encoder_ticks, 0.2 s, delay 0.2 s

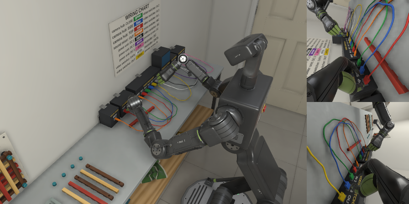R joints 36 22 -2 88 59 -85 -96, 601 -238 949, 65 0 -76, -3 100 -3, 15, tips 15 26 124, 16 68 125, 6 43 74, -10 40 66, -21 39 60. L joints 47 16 -37 78 54 -57 -74, 646 50 920, 68 0 -74, 0 100 0, 15, tips 15 -25 124, 15 -68 126, 6 -43 74, -10 -40 66, -21 -39 60. Torso joints 431. Base. Camera -106 1000 1911, 41 -67 -62, -86 -51 -1
2462,2303,2023,3045,2725,1084,960,15,15,26,124,16,68,125,6,43,74,-10,40,66,-21,39,60,2588,2230,1630,2936,2659,1396,1203,15,15,-25,124,15,-68,126,6,-43,74,-10,-40,66,-21,-39,60,431,0,0,2048

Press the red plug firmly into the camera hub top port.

2462,2303,2023,3046,2725,1084,960,15,15,26,124,16,68,125,6,44,74,-10,40,65,-21,39,60,2584,2221,1630,2882,2674,1436,1156,15,15,-25,124,14,-68,125,6,-43,74,-10,-40,66,-21,-39,59,431,0,0,2048
